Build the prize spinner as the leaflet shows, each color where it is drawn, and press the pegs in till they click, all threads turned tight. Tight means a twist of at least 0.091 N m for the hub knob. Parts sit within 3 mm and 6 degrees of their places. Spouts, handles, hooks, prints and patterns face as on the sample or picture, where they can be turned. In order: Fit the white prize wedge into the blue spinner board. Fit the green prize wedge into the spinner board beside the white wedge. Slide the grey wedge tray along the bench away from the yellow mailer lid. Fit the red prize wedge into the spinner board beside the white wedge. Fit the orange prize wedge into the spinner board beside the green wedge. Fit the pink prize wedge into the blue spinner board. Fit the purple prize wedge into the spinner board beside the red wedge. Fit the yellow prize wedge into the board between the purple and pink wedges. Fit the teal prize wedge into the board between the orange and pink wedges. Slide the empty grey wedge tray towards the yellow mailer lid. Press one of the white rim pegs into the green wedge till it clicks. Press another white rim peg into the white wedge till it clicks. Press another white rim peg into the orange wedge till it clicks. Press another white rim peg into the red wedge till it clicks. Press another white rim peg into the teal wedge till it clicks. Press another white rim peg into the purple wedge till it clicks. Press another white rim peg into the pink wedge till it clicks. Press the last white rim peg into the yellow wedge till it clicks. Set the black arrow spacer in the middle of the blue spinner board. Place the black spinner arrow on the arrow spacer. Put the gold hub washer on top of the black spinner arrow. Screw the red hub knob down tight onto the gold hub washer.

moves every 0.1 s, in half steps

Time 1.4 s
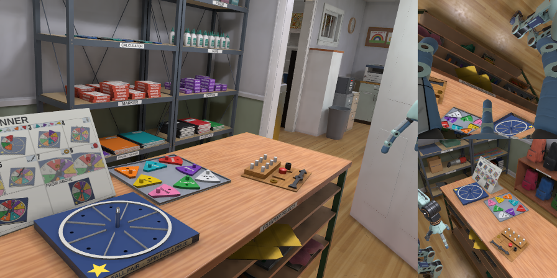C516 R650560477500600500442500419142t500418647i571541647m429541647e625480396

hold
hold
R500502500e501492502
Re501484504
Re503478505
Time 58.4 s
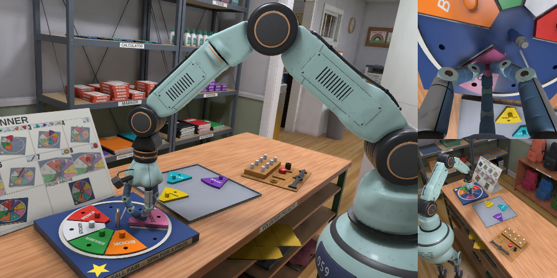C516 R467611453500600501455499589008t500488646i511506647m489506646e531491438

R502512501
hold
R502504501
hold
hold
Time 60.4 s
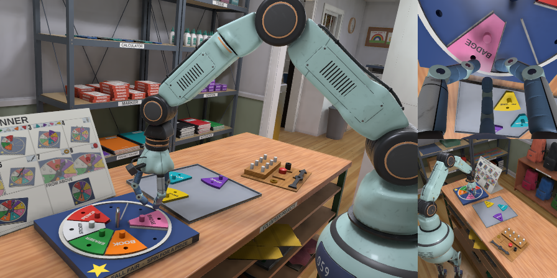C516 R474605464499600501452499588025t500479646i518510647m482510646e536486442

R551484593498494499500
R553490593500494500500
R555492596501494498500
R555492594501494498500
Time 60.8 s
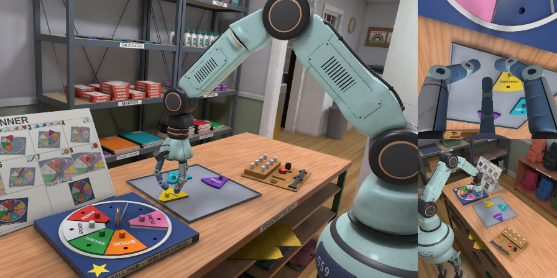C516 R486603484500600500448500586025t500479646i518510647m482510646e542483452

R555494594500494500500
R555496594500494500500
R555498596501494498500
R555502596502494499500
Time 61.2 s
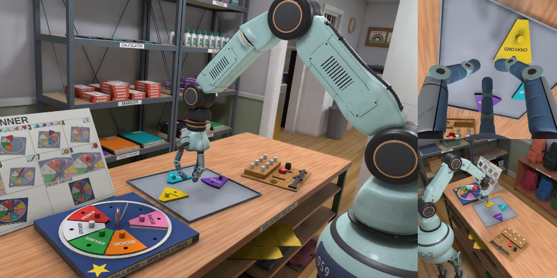C516 R498602505500600500444500583025t500479646i518510647m482510646e547482462

R555506594502494499500
R553508593500494500500
R553512593500494500500
R553516593
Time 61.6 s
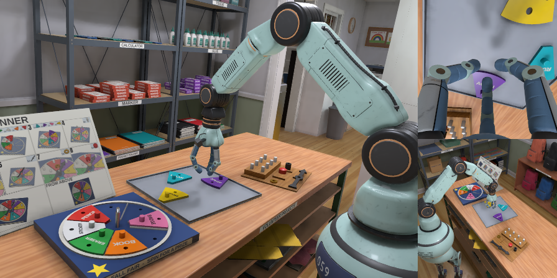C516 R510604525500600499441500581025t500479646i518510647m482510646e552485473

R553518593502494499500
R554520591502494499500
R549524580500494500500
R539528564500496500500
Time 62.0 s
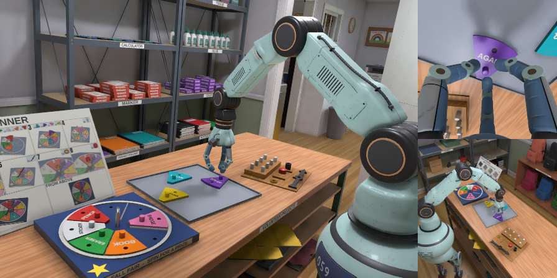C516 R521609543500600499437500578025t500479646i518510647m482510646e556492485

R525524543
R512516522
R504508507
hold
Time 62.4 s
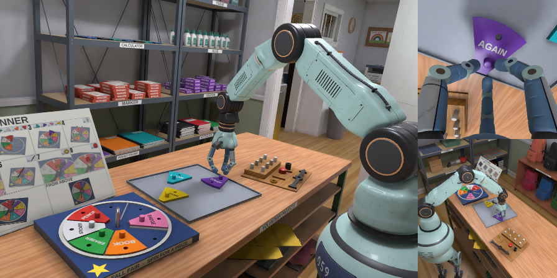C516 R523612548500600500437500578025t500479646i518510647m482510646e557496489

hold
hold
R498504499500498500500
R498508499
R500514500
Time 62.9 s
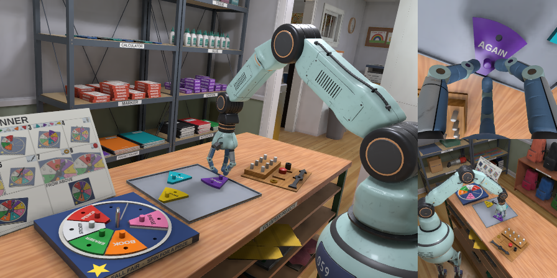C516 R523613548500600500437500577025t500479646i518510647m482510646e557496489

R500518500
R500518500
R500516500t500504500i496498500m504498500
R500512500
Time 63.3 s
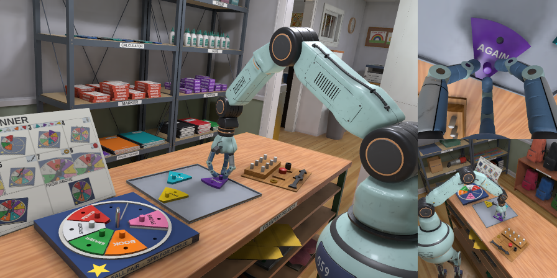C516 R523617548500600500437500577024t500480646i518510647m482510646e556499490

R500510500t500504500i496498500m504498500
Rt500504500i495497500m504498500
Rt500504500m504498500
Rt500504500i495497500m504498500
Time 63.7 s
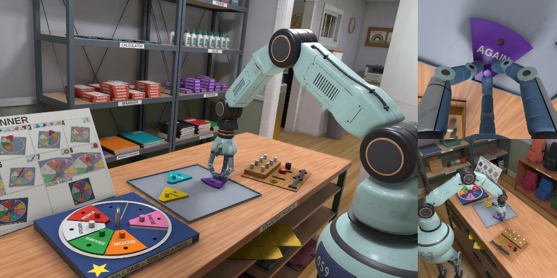C516 R523618548500600500437500577013t500485646i513507647m487507647e556499491

Rt500504500i495497500m505497500
Rt500502499i496498498m503498498
Rt500505497i492495495m508495495
R500500500t500509494i487492491m513492491
R498494499500502500500t500510494i487492491m514492491
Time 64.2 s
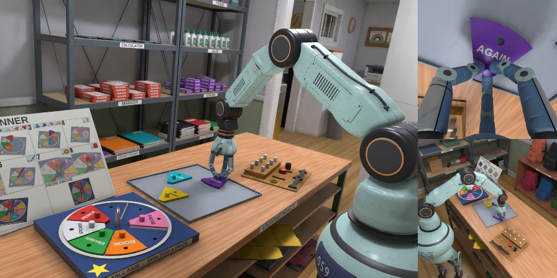C516 R523618548500600500437500577009t500487646i511506647m489506646e556499491

R497486497t500510495i487493492m513493492
R489478486500508500500
R479472473500518500500
R464472460500528500500
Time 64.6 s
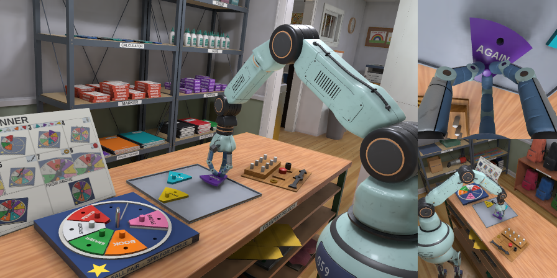C516 R521614545500600500442500582009t500487646i510506646m489506646e556496488

R455474449500534500500
R450478443500536500500
R449480441500538500500
R447482440498540499500
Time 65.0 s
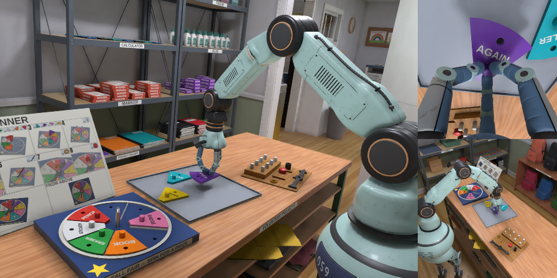C516 R510609533500600501466499594009t500487646i510506646m489506646e552491480

R447482440498540499500
R447484440500540500500
R447486440499538502500
R449488441499538502500
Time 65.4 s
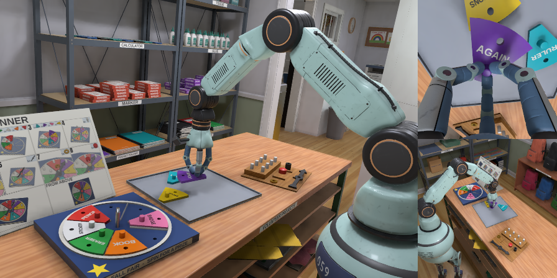C516 R499605520500600500494500600009t500487646i510506646m489506646e547489472

R447488440500540500500
R448490438500540500500
R448492438499538502500
R447494440499538502500
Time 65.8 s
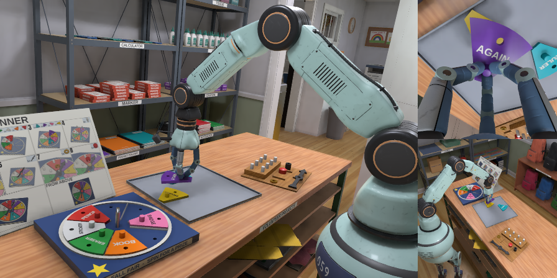C516 R487603507500600501524499597009t500487646i510506646m489506646e543489465

R447494440498538499500
R447496440498540499500
R447498440500540500500
R446500438499538502500
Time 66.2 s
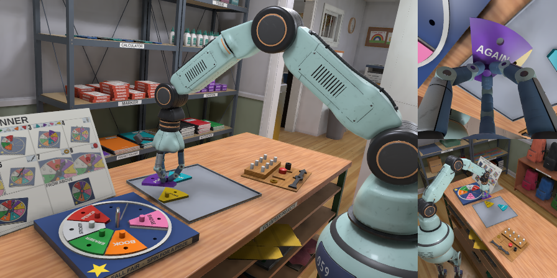C516 R476602494500600500551500586009t500487646i510506646m489506646e537491458

R446502438499538502500
R448504438500540500500
R448506438500540500500
R447506440499538502500
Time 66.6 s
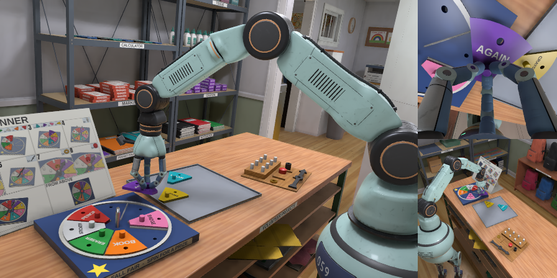C516 R464603481500600501574500568009t500487646i510506646m489506646e532495452

R449506441500538500500
R449508441500538500500
R447512440499538502500
R453514446499534502500
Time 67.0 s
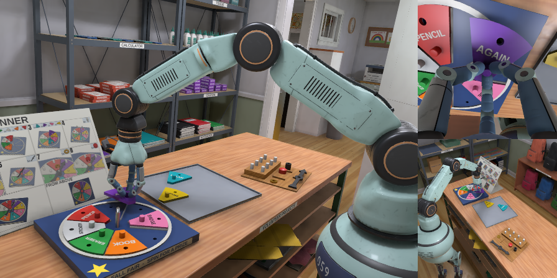C516 R453605468500600501590500544009t500487646i510506646m489506646e526501446

R461518455500530500500
R475518472500520500500
R488516486499510502500
R495508494499504502500
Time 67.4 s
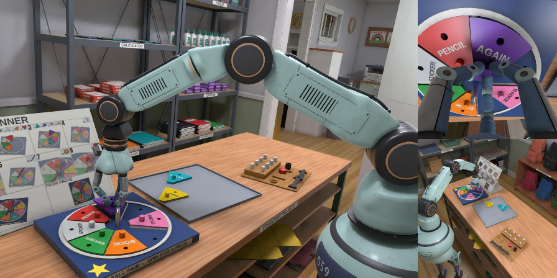C516 R447608461500600501596500529009t500487646i510506646m489506646e522507443

hold
hold
hold
R500502500i488492492m512493493
R502506501502500501500
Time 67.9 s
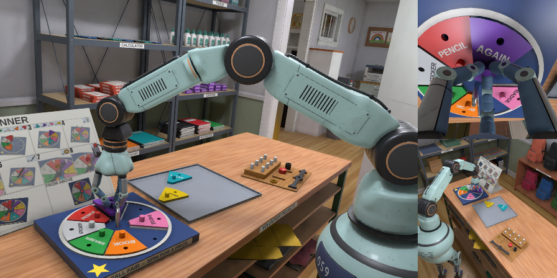C516 R447609461500600501596500529009t500487646i510505646m489506646e522507443

R502512501504500501500
R502514501
R502514501502500501500
R499512502
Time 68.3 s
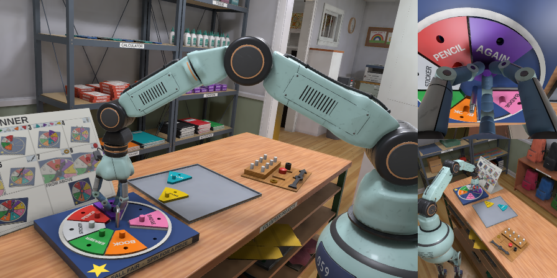C516 R447612461499600503596500529009t500487646i511505646m489506646e522508442

R499508502
R499504502
hold
R500502500
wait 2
Rt500505498i494496497m506496497
Rt500501500i499500500m501500500
Rt500498500i502501500m498501500
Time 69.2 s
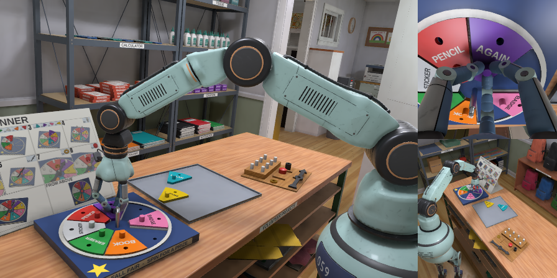C516 R447613461499600503596500529010t500486646i511506647m488506646e522509442

Rt500496500i503502500m496502500
Rt500494500i506504500m494503500
R500500500t500494500i506504500m494504500
Rt500496500i504503500m494504500
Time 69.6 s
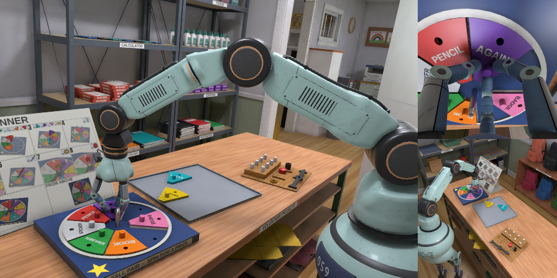C516 R447613461499600503596500529023t500480646i517509646m483509646e521509442

Rt500499500
R500494500500498500500m499501500
R501486502
R511476514500496500500
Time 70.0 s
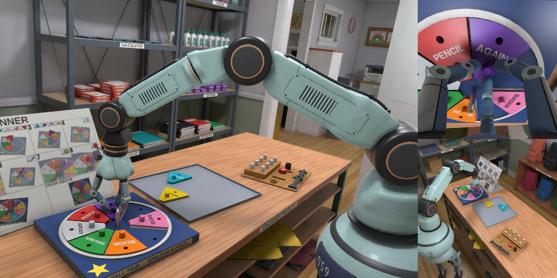C516 R447611462499600503595500530025t500480646i518510646m481511646e522508442

R523468528500490500500
R538470549500486500500
R554482571498482499500
R563492582499478498500
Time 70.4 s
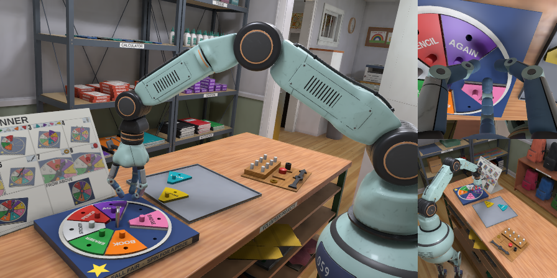C516 R457606474499600502591501541025t500480646i518510646m481511646e527500447

R566498587499476498500
R566504585499478498500
R570510588498478499500
R564516580498478499500
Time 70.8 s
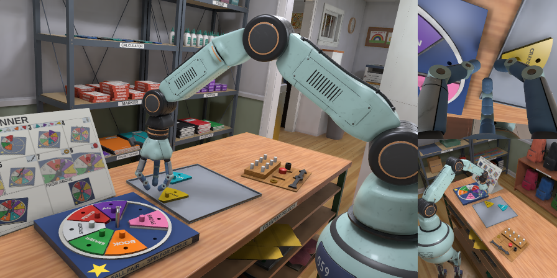C516 R471607492499600500583501556025t500480646i518510646m481511646e533495457

R555522569501480498500
R539524549501486498500
R522520530500492500500
R511512514
